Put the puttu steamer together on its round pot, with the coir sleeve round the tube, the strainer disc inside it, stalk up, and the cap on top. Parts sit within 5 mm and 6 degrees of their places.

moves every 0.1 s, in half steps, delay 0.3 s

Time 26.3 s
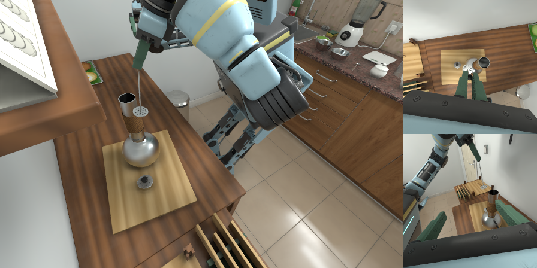C548 R462569425525533409404493472110e445614519 L463556355456589495488500599010e538554323

L479520525499506504500
L492514510
hold
hold
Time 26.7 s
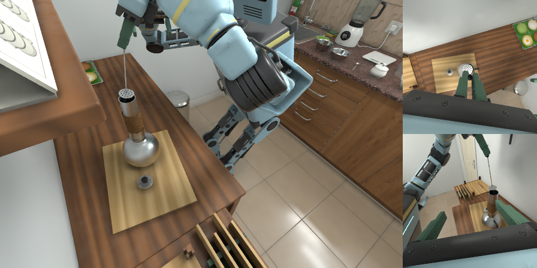C548 R462569425525533409404493472110e445614519 L453553368451587499499501600010e529551330

hold
hold
L500504500502500498500
L500506502
L500508502502500500500
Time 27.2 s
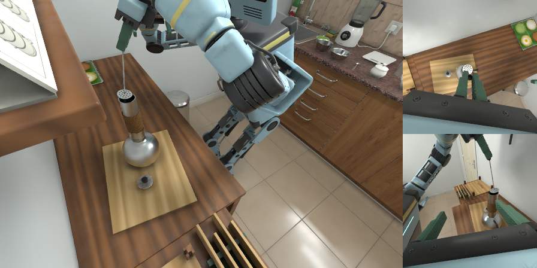C548 R462569425525533409404493472110e445614519 L452554369450587500500501600010e529552330

L502508500
L506510499
L506510499
L504508499
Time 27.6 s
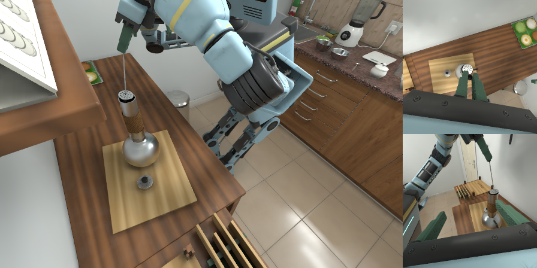C548 R462569425525533409404493472110e445614519 L452556369451587501500500600010e529553330

L502508502
L500510502
L498510500
hold
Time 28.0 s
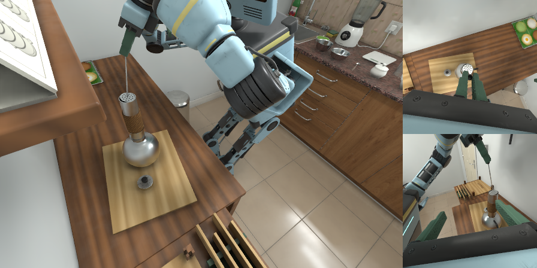C548 R462569425525533409404493471110e445614519 L454558369451587501500500600010e529554328

hold
hold
L500522500
L500546500
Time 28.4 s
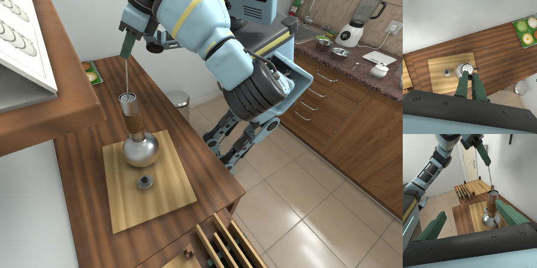C548 R462569425525533409404493472110e445614519 L453560369451587501500500600010e529555328

L500564500
L498576500502502498500e507534478
L494576499501502494500e503528485
L488572501500500490500
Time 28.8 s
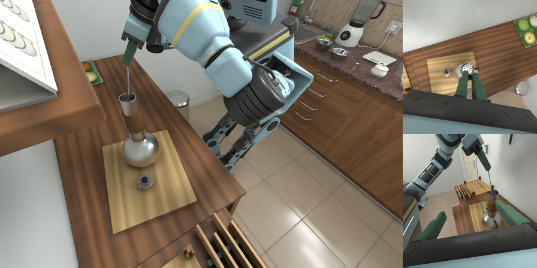C548 R462569425525533409404493472110e445614519 L453566369451587500500500600010e530558326

L478562503500500484500
L470554503502500479500
L474550502502500479500
L480550500501500485500
